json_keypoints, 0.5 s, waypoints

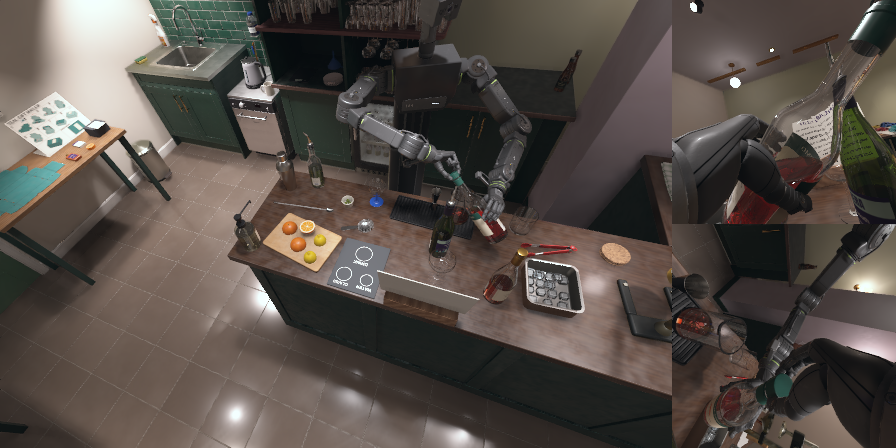R 594 27 316, 59 54 -60, -71 71 -5, 26, tips 12 19 104, 20 56 105, 6 58 106, -9 36 47, -18 35 43. L 702 120 206, 55 -60 -59, -73 0 -68, 70, tips 12 5 104, 17 -82 106, 4 -74 107, -12 -74 103, -23 -79 90. Base. Camera 1430 -316 1141, -61 -8 -79, 0 99 -10
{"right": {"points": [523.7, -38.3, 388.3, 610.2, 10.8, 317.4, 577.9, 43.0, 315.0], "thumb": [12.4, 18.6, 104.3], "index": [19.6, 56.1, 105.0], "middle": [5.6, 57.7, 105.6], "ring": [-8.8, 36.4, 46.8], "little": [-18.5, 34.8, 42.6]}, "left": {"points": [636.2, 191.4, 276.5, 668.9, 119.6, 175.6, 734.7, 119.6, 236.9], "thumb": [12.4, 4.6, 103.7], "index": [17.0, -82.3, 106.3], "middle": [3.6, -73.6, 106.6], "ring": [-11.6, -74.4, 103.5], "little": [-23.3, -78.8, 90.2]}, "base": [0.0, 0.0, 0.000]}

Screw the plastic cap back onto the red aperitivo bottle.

{"right": {"points": [525.8, -38.7, 389.5, 592.7, 17.0, 305.6, 596.7, 37.9, 328.3], "thumb": [14.8, 31.8, 101.4], "index": [19.2, 50.7, 103.7], "middle": [5.5, 52.1, 104.1], "ring": [-9.1, 35.8, 46.3], "little": [-18.1, 34.8, 42.5]}, "left": {"points": [633.9, 190.6, 279.8, 672.4, 119.7, 183.4, 727.4, 119.5, 235.0], "thumb": [15.2, -53.2, 93.7], "index": [17.3, -55.6, 107.3], "middle": [3.4, -55.1, 102.5], "ring": [-11.5, -68.6, 103.4], "little": [-23.0, -78.9, 90.2]}, "base": [0.0, 0.1, 0.000]}
